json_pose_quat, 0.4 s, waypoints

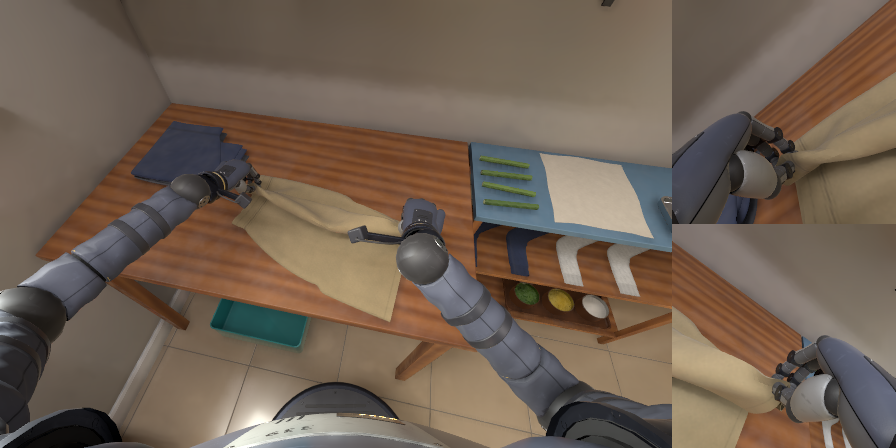R 480 -160 151, 29 -9 -95, 91 -28 30, 0, tips 20 50 120, 25 61 126, 5 54 124, -12 52 122, -27 54 109. L 665 223 79, 29 -10 -95, -90 30 -31, 0, tips 18 -48 121, 28 -59 126, 3 -58 125, -12 -52 122, -28 -53 109. Base. Camera 122 -1 685, 57 -1 -82, -1 -100 0
{"right": {"position": [0.480, -0.160, 0.151], "rotation": [0.124, 0.796, 0.586, 0.091], "gripper": 0.000, "thumb": [0.020, 0.050, 0.120], "index": [0.025, 0.061, 0.126], "middle": [0.005, 0.054, 0.124], "ring": [-0.012, 0.052, 0.122], "little": [-0.027, 0.054, 0.109]}, "left": {"position": [0.665, 0.223, 0.079], "rotation": [0.091, -0.578, 0.801, -0.127], "gripper": 0.000, "thumb": [0.018, -0.048, 0.121], "index": [0.028, -0.059, 0.126], "middle": [0.003, -0.058, 0.125], "ring": [-0.012, -0.052, 0.122], "little": [-0.028, -0.053, 0.109]}, "base": [0.000, 0.000, 0.000]}

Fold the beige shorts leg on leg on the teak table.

{"right": {"position": [0.447, -0.147, 0.119], "rotation": [0.149, 0.794, 0.579, 0.109], "thumb": [0.020, 0.073, 0.106], "index": [0.020, 0.038, 0.116], "middle": [0.005, 0.048, 0.121]}, "left": {"position": [0.656, 0.230, 0.071], "rotation": [0.108, -0.571, 0.800, -0.150], "thumb": [0.020, -0.074, 0.106], "index": [0.019, -0.037, 0.117], "middle": [0.004, -0.048, 0.120], "ring": [-0.012, -0.053, 0.122]}, "base": [0.000, 0.000, 0.001]}
